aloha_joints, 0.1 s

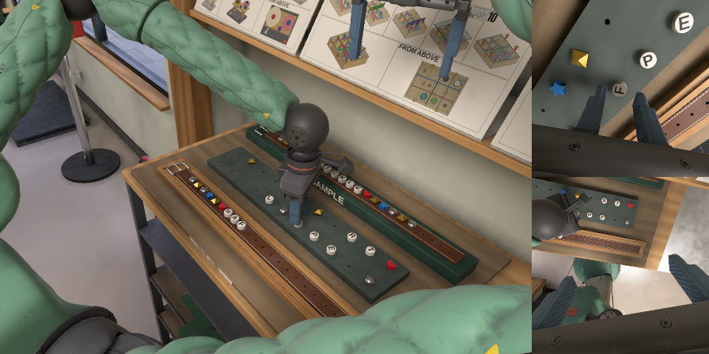R joints 4 134 29 106 142 -101 32, 509 -389 460, 0 0 -100, 0 -100 0, 110. L joints 127 2 -114 104 -56 64 0, 584 -232 62, 0 0 -100, -100 -7 0, 33. Torso joints 490. Camera -80 -501 683, 71 37 -59, 47 -88 1
[2.217, 0.036, -1.982, 1.815, -0.972, 1.114, -0.007, 0.30, 0.065, 2.331, 0.504, 1.857, 2.476, -1.765, 0.562, 1.00, 0.490]

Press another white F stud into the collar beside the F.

[2.216, 0.033, -1.985, 1.813, -0.976, 1.109, -0.001, 0.30, 0.065, 2.331, 0.504, 1.857, 2.476, -1.765, 0.563, 1.00, 0.490]
